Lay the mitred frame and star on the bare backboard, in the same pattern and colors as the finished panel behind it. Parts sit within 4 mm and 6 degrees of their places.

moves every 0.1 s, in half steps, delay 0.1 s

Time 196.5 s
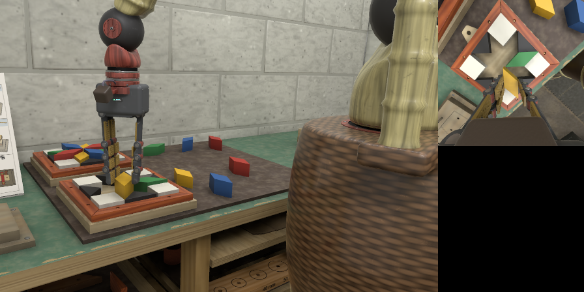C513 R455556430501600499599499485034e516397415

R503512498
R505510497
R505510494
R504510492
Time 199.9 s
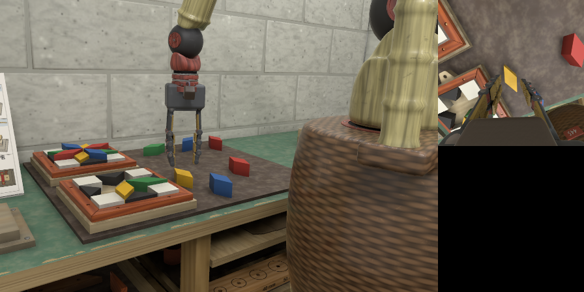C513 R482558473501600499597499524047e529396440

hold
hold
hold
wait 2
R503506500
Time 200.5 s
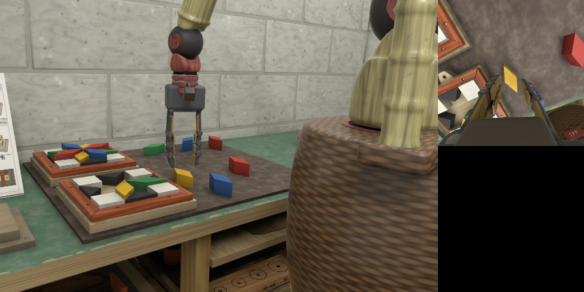C513 R482558474501600499597499524047e529397440

R503514500
R503522498
R502524499
R502524499
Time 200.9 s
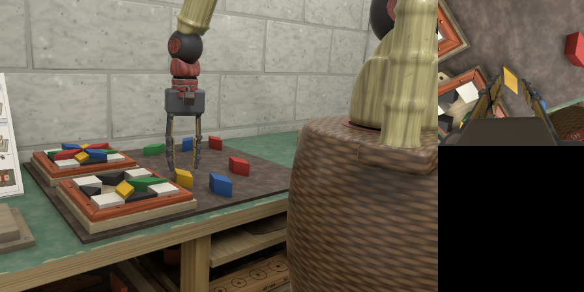C513 R482562473501600499597499524047e527398441

R503520500
R504512499
R506508498
hold
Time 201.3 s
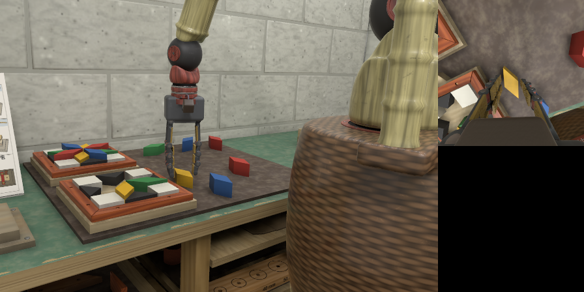C513 R482565474501600499597499524047e525401442

hold
hold
R503500500500500500478
hold
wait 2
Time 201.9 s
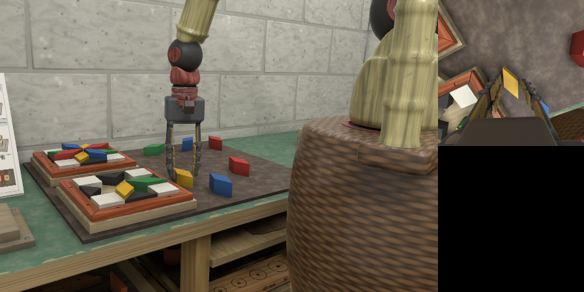C513 R482566474501600499597499524047e525401442

hold
hold
hold
hold
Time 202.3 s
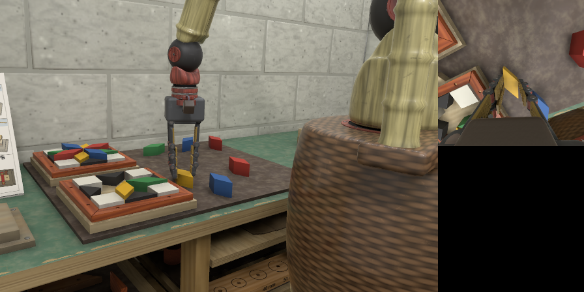C513 R482566474501600499597499524034e525401442

hold
hold
R502486499
R502470499
R502450499
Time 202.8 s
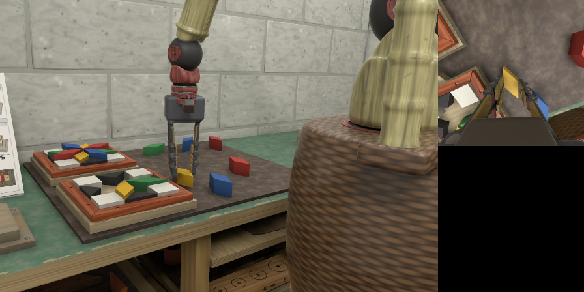C513 R481564474501600499597499524034e525401442

R502438496
R491436491498504501500
R477446482500510500500
R457468467500516500500
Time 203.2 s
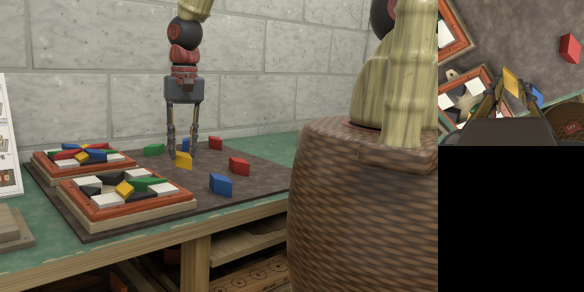C513 R480552472500600499598500522034e531393437

R439484455500522500500
R428498446498526501500
R424500443498528501500
R425500442498528501500
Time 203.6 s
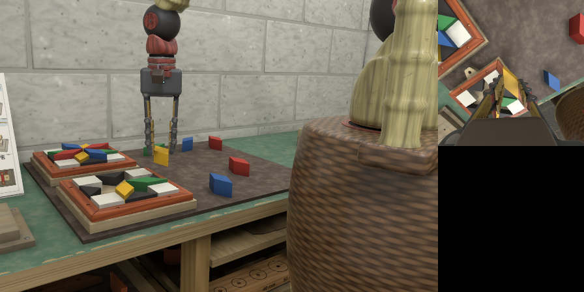C513 R467549463501600500600499506034e527393432

R429498444500528503500
R442498453500522503500
R459500465500516503500
R477504482498510501500
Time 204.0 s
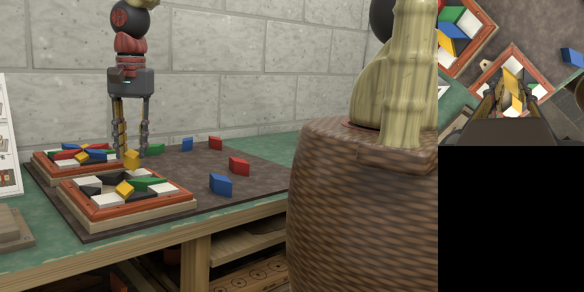C513 R453549453501600500599499489034e519396426

R493508493
R499508498
R502508499
hold
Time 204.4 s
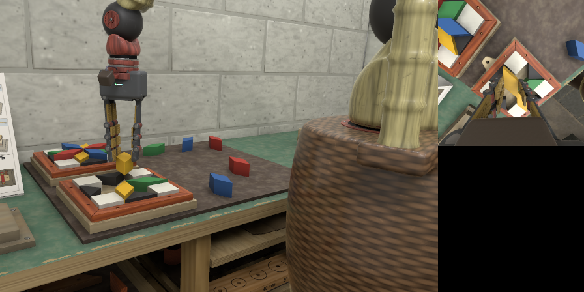C513 R450551451500600499599499485034e517397425

hold
hold
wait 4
R504500499
R504502499
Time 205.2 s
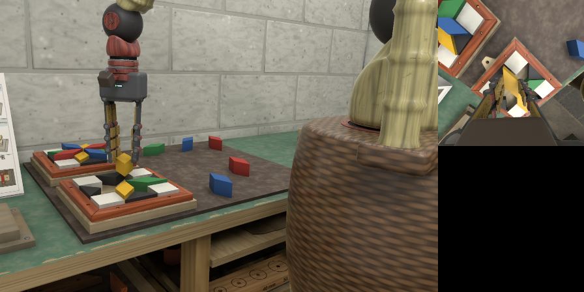C513 R450551451500600499599499486034e516398426

R502506499502500499500
R502510499
R502510499
R504510499
